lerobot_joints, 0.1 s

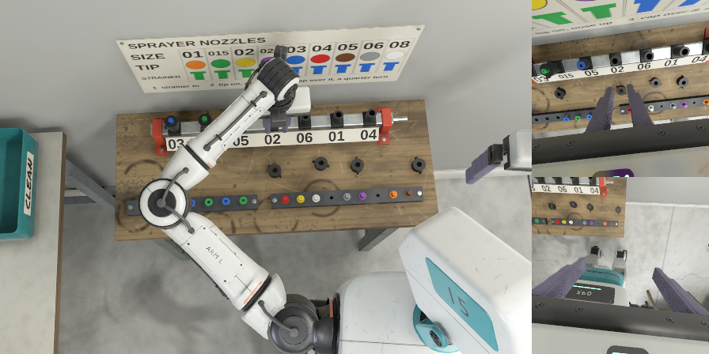R joints 152 22 -95 80 -34 116 -112, 300 -100 494, 0 0 -100, 0 -100 0, 128. L joints 105 54 -94 96 99 -97 50, 476 294 178, 0 1 -100, 13 -99 -1, 26. Torso joints 386. Base. Camera 46 279 1399, 25 2 -97, 6 -100 -1
{"right_j1.pos": 151.6, "right_j2.pos": 22.3, "right_j3.pos": -95.3, "right_j4.pos": 79.6, "right_j5.pos": -33.9, "right_j6.pos": 115.5, "right_j7.pos": -111.9, "right_grip.pos": 100, "left_j1.pos": 104.6, "left_j2.pos": 53.7, "left_j3.pos": -94.3, "left_j4.pos": 96.0, "left_j5.pos": 99.2, "left_j6.pos": -96.8, "left_j7.pos": 49.9, "left_grip.pos": 21, "t1.pos": 386.0, "forward.pos": 0.0, "left.pos": 0.0, "turn_left.pos": 0.0}

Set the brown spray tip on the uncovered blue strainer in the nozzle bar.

{"right_j1.pos": 151.6, "right_j2.pos": 22.3, "right_j3.pos": -95.3, "right_j4.pos": 79.6, "right_j5.pos": -33.9, "right_j6.pos": 115.5, "right_j7.pos": -111.9, "right_grip.pos": 100, "left_j1.pos": 104.8, "left_j2.pos": 50.0, "left_j3.pos": -94.2, "left_j4.pos": 101.0, "left_j5.pos": 100.9, "left_j6.pos": -95.3, "left_j7.pos": 59.0, "left_grip.pos": 21, "t1.pos": 386.1, "forward.pos": 0.0, "left.pos": 0.0, "turn_left.pos": 0.0}
